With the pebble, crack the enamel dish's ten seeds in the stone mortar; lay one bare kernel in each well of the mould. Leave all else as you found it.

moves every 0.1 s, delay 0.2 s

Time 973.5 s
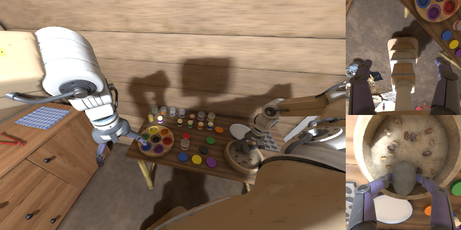C542 R611653345499600499402499517038t500473645i500528646e620543308 L461589301500600500585500553126t500575646i500426647e430508257 E468542

R469474496501501500500
R459515503500502500500
R459524505
R458524504
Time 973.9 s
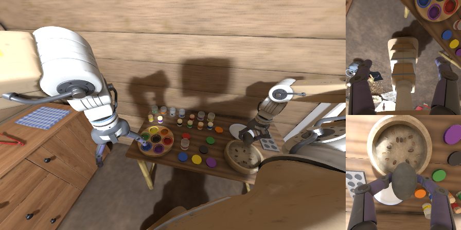C542 R603632345500600501402500518035t500475644i500527645e624531303 L461589301500600500585500553126t500575646i500426647e430508257 E468542

R460522501500501500500
R473512499
R488503498
hold
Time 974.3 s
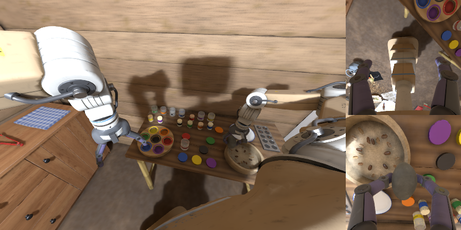C542 R585643346500600500402500520035t500475644i500527645e618545311 L461589300500600500585500553126t500575646i500426647e430508256 E468542

hold
hold
hold
R500498499
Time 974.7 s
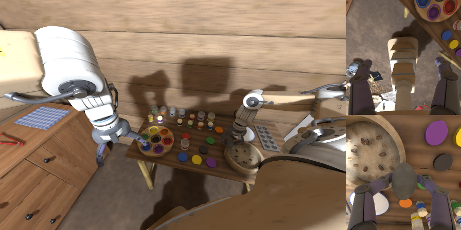C542 R584644346500600500402500520035t500475644i500527645e616548313 L461589300500600500585500553126t500575646i500426647e430508256 E468542

hold
hold
hold
hold
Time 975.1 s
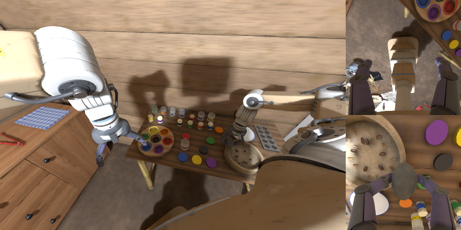C542 R584644346500600500402500520035t500475644i500527645e616548312 L461589300500600500585500553126t500575646i500426647e430508256 E468542

hold
hold
hold
hold
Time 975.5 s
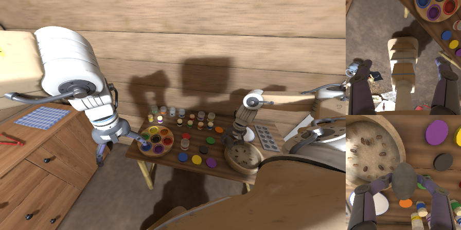C542 R584644346500600500402500520035t500475644i500527645e616548312 L461589300500600500585500553126t500575646i500426647e430508256 E468542

Rt500531487
hold
hold
R503494510
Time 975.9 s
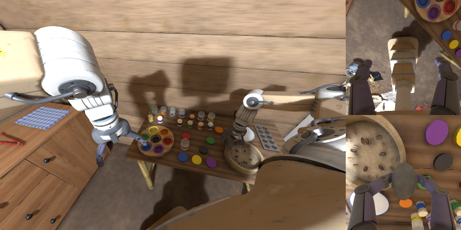C542 R584644346500600500402500520035t500474645i500526645e616548312 L461589300500600500585500553126t500575646i500426647e430508256 E468542

R508492523
R511500535
R513512540
R511525534501501500500
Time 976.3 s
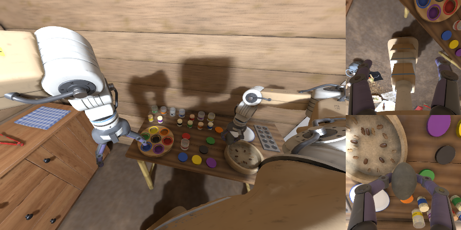C542 R586643352500600500402500520035t500474645i500526645e615549314 L461589300500600500585500553126t500575646i500426647e430508256 E468542

R507535524
R504535513
R502530505
R501522500
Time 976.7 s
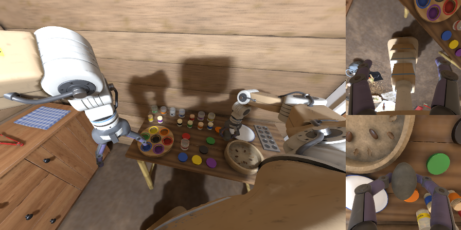C542 R591656367499600499402499521035t500474645i500526645e605560320 L461589300500600500585500553126t500575646i500426647e430508256 E468542

R500515498t500525491i500463483
R500506498t500509498i500486497
Rt500499500i500501500
Rt500498500i500504501
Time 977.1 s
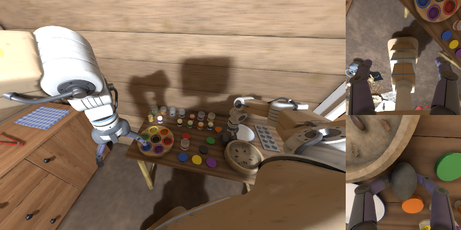C542 R591665368499600500402499521035t500474645i500526645e599566322 L461589300500600500585500553126t500575646i500426647e430508256 E468542

Rt500496499i500505500
Rt500491500i500510501
hold
Rt500494501i500506501
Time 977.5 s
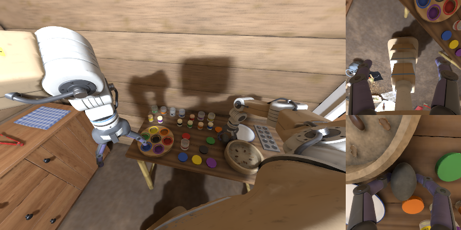C542 R592665368500600500402500521043t500470645i500530646e599567322 L461589300500600500585500553126t500575646i500426647e430508256 E468542

hold
hold
R499497498
R499490498
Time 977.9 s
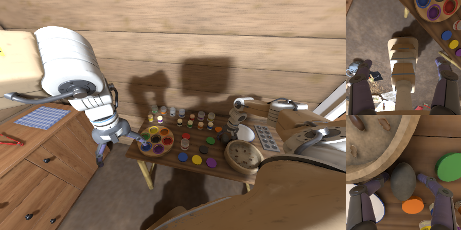C542 R592665368500600500402500521058t500462646i500537646e599567322 L461589300500600500585500553126t500575646i500426647e430508256 E468542

R499483499
R499486499
hold
hold
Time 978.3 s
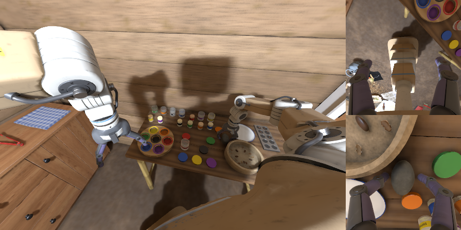C542 R591661368500600501402500521058t500462646i500537647e601565322 L461589300500600500585500553126t500575646i500426647e430508256 E468542

R499498498
hold
Rt500505500i500495500
hold
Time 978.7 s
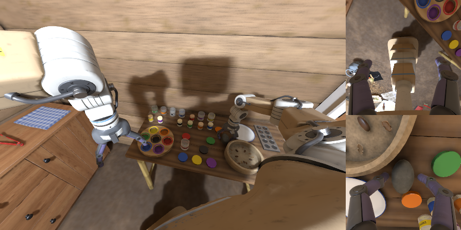C542 R591661368500600500402500521058t500462646i500537647e601564322 L461589300500600500585500553126t500575646i500426647e430508256 E468542

Rt500505500i500495500
Rt500505500i500495500
Rt500505500i500495500
Rt500501500i500495500
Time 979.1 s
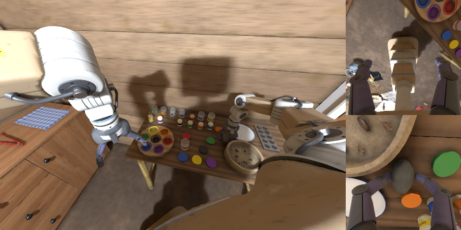C542 R591661368500600500402500521049t500467646i500532647e601564322 L461589300500600500585500553126t500575646i500426647e430508256 E468542

Rt500499500i500495500
Rt500507499i500490498
Rt500522493i500472489
Rt500535486i500457478
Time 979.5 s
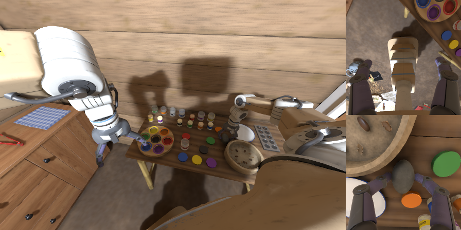C542 R591661368500600500402500521044t500468646i500529647e601564322 L461589300500600500585500553126t500575646i500426647e430508256 E468542

Rt500536483i500453473
Rt500536483i500452473
Rt500535484
hold
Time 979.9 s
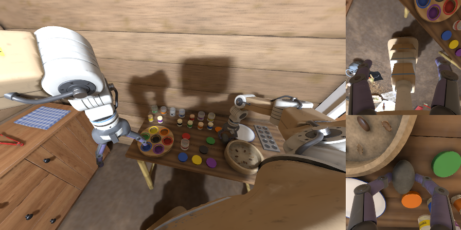C542 R591661368500600500402500521039t500472645i500527646e601564322 L461589300500600500585500553126t500575646i500426647e430508256 E468542

hold
hold
hold
R499496497
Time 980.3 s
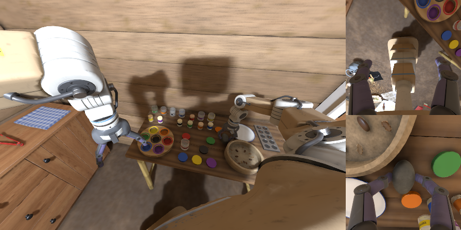C542 R591661368500600500402500521039t500472645i500528646e601564322 L461589300500600500585500553126t500575646i500426647e430508256 E468542

hold
hold
hold
R500484497500499500500
